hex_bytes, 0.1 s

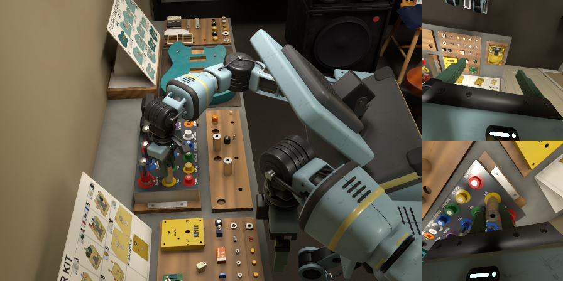R -152 970 947, 0 100 0, -47 0 -88, 27. L 112 721 511, 0 100 0, -5 0 -100, 110. Base. Camera 1081, -1 67 74, 100 2 0

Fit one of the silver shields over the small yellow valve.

7FF80380B800800800D77800800800800800800000800800800
